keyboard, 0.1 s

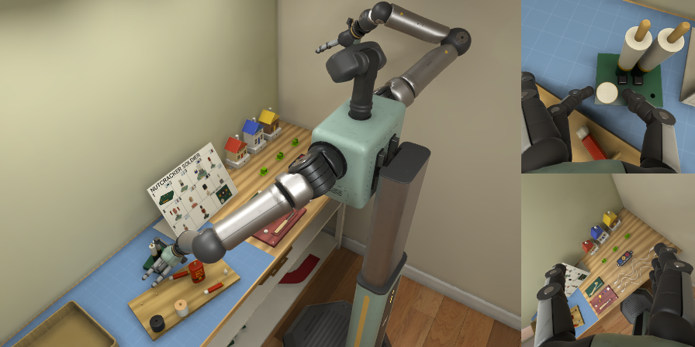R 283 737 1664, -43 77 47, 90 36 24, 126, tips 0 -75 145, 23 74 147, 0 74 147, -23 74 147. L -445 1317 1045, -60 77 21, 36 3 93, 42, tips 0 30 145, 23 -100 131, 0 -29 147, -23 -101 131. Base. Camera 1366, -2 64 77, 100 4 0

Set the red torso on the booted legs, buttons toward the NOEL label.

L> r6
